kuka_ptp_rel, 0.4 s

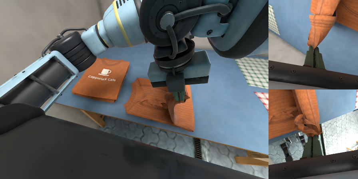R joints 150 12 -98 110 -60 106 94, 366 -76 1027, -1 -44 -90, -1 -90 44, 2. L joints 117 7 -67 78 67 -79 -106, 621 -79 1026, 42 -40 -82, 0 90 -44, 3. Torso joints 362. Base. Head 14 54. Camera 200 18 1253, 56 14 -81, 25 -97 0

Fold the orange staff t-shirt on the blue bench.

R: PTP_REL {A1 -3.96, A2 -6.01, A3 -2.70, A4 -2.61, A5 -3.20, A6 -3.34, A7 2.44}
R: GRIP(0.0)
L: PTP_REL {A1 -4.98, A2 6.06, A3 -0.85, A4 6.23, A5 -1.40, A6 3.28, A7 -0.41}
L: GRIP(4.4)
SET_torso({t1 -1.5})
